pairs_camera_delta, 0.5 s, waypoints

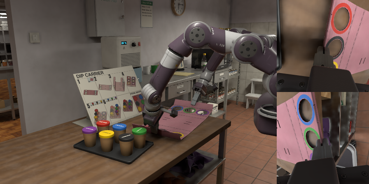R 334 69 1473, -44 89 -10, 48 32 81, 2. L 74 169 1093, 10 73 68, 48 -63 61, 2. Base. Camera 447, -1 -97 -23

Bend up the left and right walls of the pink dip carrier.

R: position x=-22 y=-42 z=-41 rotation rx=+11.3 ry=+1.1 rz=-7.4 grip=-2 | L: position x=+18 y=-63 z=+11 rotation rx=-7.8 ry=-1.3 rz=+5.4 grip=-2 | base forward=+0 left=+0 turn_left=+0.0
